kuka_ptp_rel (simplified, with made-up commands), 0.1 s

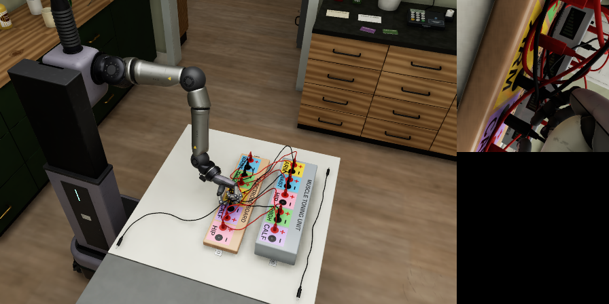R joints -41 102 107 94 17 54 -46, -108 -656 55, -78 -38 -50, 42 -91 4, 10, tips 14 23 90, 14 56 91, 5 37 62, -8 34 55. Torso joints 824. Base. Camera -954 -944 1185, 68 24 -69, 34 -94 1

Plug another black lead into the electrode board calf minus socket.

PTP_REL {A1 -0.54, A2 0.23, A3 0.30, A4 0.08, A5 -0.16, A6 -0.40, A7 0.22}
GRIP(10.3)
